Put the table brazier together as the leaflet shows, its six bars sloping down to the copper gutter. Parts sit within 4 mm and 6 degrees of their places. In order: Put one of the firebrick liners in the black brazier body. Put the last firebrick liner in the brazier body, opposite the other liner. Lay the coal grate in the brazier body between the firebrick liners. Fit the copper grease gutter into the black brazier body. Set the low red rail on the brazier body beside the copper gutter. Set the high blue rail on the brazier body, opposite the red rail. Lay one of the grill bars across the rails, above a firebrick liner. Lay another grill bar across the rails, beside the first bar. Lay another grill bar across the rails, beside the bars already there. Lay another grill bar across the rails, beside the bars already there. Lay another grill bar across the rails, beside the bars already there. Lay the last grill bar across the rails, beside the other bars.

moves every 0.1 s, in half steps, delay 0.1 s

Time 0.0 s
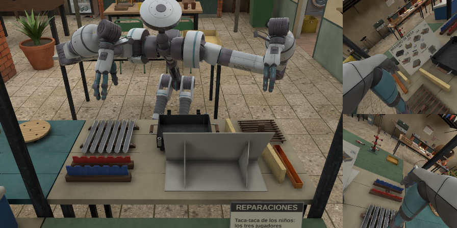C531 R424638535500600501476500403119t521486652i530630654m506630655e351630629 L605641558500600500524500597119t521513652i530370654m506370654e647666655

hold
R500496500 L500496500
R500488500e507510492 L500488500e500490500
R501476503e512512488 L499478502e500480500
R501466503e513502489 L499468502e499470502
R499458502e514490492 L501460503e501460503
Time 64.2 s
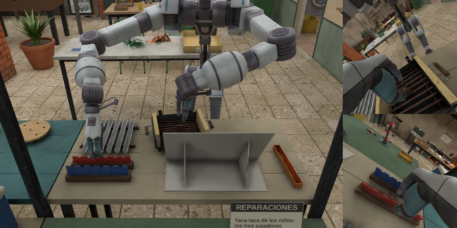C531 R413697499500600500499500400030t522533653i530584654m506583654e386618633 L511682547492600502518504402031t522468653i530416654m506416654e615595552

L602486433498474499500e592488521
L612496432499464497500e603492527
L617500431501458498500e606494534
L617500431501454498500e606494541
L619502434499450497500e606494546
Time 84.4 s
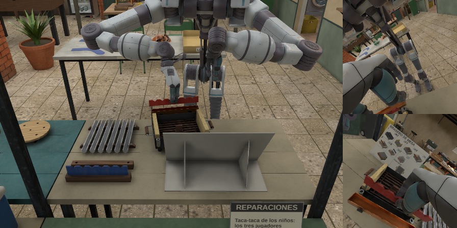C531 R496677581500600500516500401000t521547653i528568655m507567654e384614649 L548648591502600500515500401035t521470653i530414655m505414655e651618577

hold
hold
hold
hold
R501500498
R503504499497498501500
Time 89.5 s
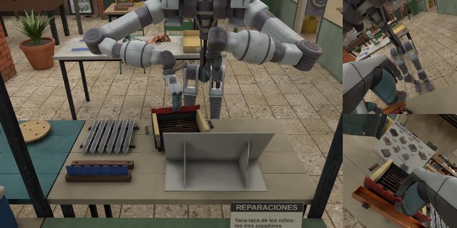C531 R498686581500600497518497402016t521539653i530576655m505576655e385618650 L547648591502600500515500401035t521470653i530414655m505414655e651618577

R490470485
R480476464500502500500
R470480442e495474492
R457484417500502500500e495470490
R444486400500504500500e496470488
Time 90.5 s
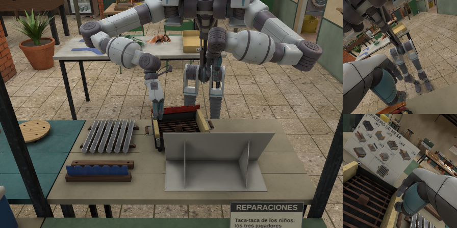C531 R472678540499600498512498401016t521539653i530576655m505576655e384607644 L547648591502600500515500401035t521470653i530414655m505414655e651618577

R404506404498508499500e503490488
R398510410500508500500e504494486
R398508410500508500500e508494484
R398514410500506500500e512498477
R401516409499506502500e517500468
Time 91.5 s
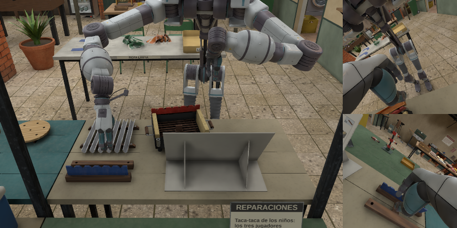C531 R422684491501600500501500400016t521539653i530576655m505576655e395606625 L547648591502600500515500401035t521470653i530414655m505414655e651618577

R443536432499504502500e548522445
R461534453
R477532472
R490522489
R498510499
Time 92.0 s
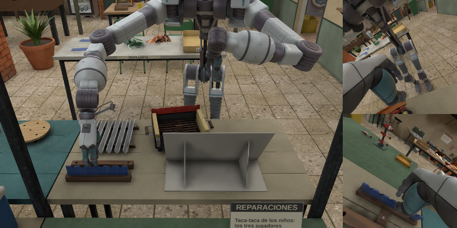C531 R413692479500600500499500400016t521539653i530576655m505576655e404611616 L547648591502600500515500401035t521470653i530414655m505414655e651618577

hold
hold
hold
hold
R502514497
R505528496
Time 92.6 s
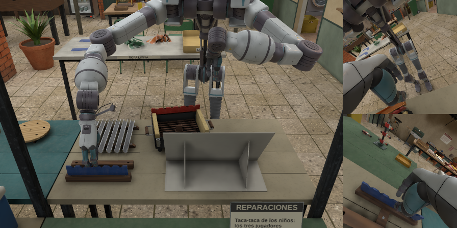C531 R413693479500600499499499400016t521539653i530576655m505576655e405612616 L547648591502600500515500401035t521470653i530414655m505414655e651618577

R507538497
R505538496
R501532498502500501500
R500526500
R501512498
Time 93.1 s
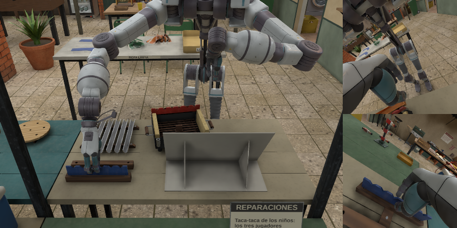C531 R414702479500600501499501400016t521539653i530576655m505576655e408616614 L547648591502600500515500401035t521470653i530414655m505414655e651618577

hold
hold
hold
Rt500502501i500495500m500496500
Rt500504501i500494500m500495500
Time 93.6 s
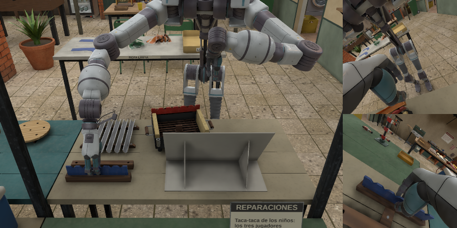C531 R414703479499600500499500400015t521540653i530575655m505575655e409617614 L547648591502600500515500401035t521470653i530414655m505414655e651618577

Rt500505500i500494500m500494500
Rt500506500i500493500m500494500
Rt500506500i500494500m500494500
Rt500501499i500498499m500499499
Rt502511495i499492496m501497497
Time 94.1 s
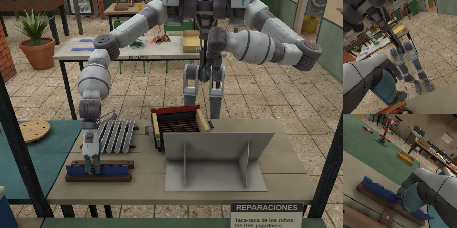C531 R414703479499600500499500400003t521544654i530568656m505568655e409616613 L547648591502600500515500401035t521470653i530414655m505414655e651618577

Rt503522491i499486493m501494496
Rt504529488i499481491m501491495
Rm501491496
hold
Ri500482492
Rt503527489
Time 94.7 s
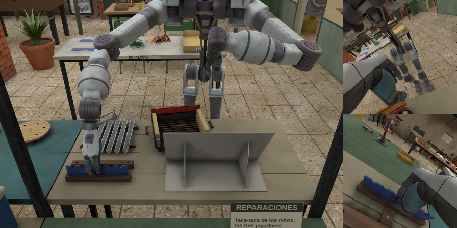C531 R414703479499600500499500400000t521547652i530567654m507567654e409617614 L547648591502600500515500401035t521470653i530414655m505414655e651618577

hold
R500496500
R502492501
R502486501
R500480500
R500476500
R501472503
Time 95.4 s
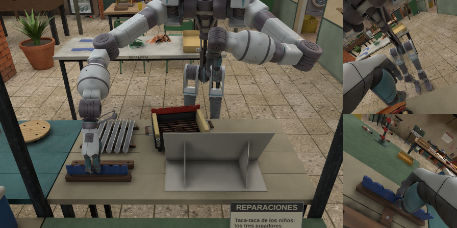C531 R414701478499600500499500400000t522547652i531567654m507568654e408615614 L547648591502600500515500401035t521470653i530414655m505414655e651618577

R501472503e492484502
R499474502e493484500
R501476503501498498500e492486502
R504474505e490488505
R513466510e484484511
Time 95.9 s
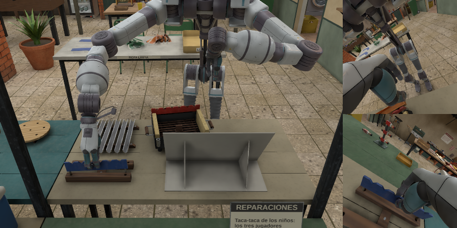C531 R414695479500600501500501400000t522547652i531566654m507568654e406612615 L547648591502600500515500401035t521470653i530414655m505414655e651618577

R526456518e476478520
R545454534e468476530
R565452547e462476535
R583446553500496500500e464474536
R597448559501494498500e469476532
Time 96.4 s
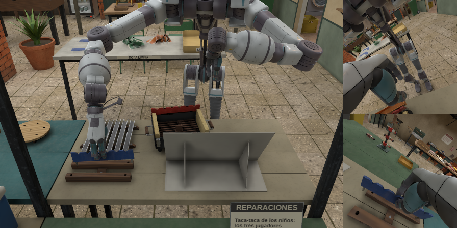C531 R425685486500600500500500400000t522547652i531566654m507568654e397606622 L547648591502600500515500401035t521470653i530414655m505414655e651618577

R606452560501494498500e477480526
R613456557501492498500t504527489e486486515
R617460550501492498500e496490502
R619466547501492498500e502494492
R622474546501492498500e509498485
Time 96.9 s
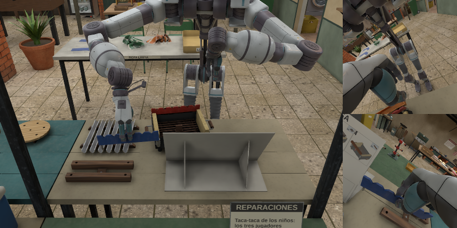C531 R453674501500600500506500400000t522547652i531566654m507568654e394603626 L547648591502600500515500401035t521470653i530414655m505414655e651618577

R622478546501492498500e514500481
R621484548501492498500e519504476
R620490552503492499500e523508474
R616498556503492499500e523512474
R607498555500494500500e524514475
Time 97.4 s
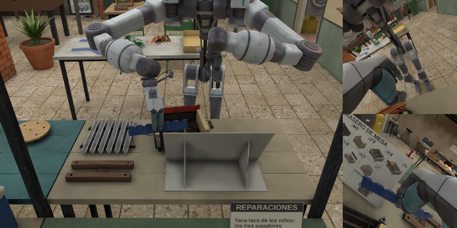C531 R484671514500600500513500401000t522547652i532566654m507568654e399605620 L547648591502600500515500401035t521470653i530414655m505414655e651618577

R593506552500496500500e523516477
R577510542e522516479
R554516530501498498500e519516484
R534522521e512516491
R516516512
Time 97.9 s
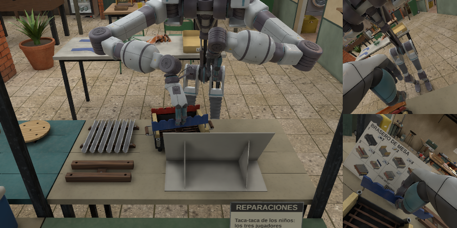C531 R504674525500600500516500401000t522547652i532566654m507568654e404610616 L548648591502600500515500401035t521470653i530414655m505414655e651618577

R506506506
hold
hold
R500496500
hold
hold
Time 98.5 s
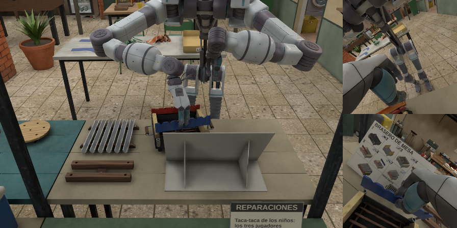C531 R506676526501600500516500401000t522547652i532566654m507568654e404611616 L547648591502600500515500401035t521470653i530414655m505414655e651618577

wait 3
R499494502
hold
hold
R500496500
hold
R502500501499502502500t504526489m500490494
R503502499496504502500
R503504499495504504500
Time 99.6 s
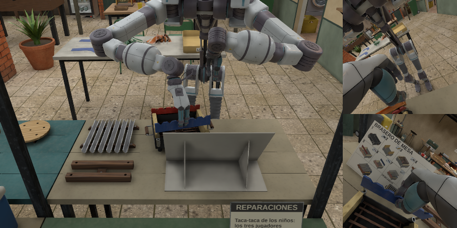C531 R506676526500600499515499401000t522547652i532566654m506568654e405611615 L547648591502600500515500401035t521470653i530414655m505414655e651618577

R503504499495504504500
R504506500495504504500
R502506501
R502506501
R500506500499500502500
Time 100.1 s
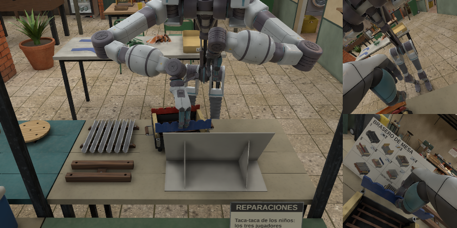C531 R506679526497600496512496401000t522547652i532566654m506568654e406613615 L547648591502600500515500401035t521470653i530414655m505414655e651618577

R500508500
R499508502
R500508500
R500508500
R500508500
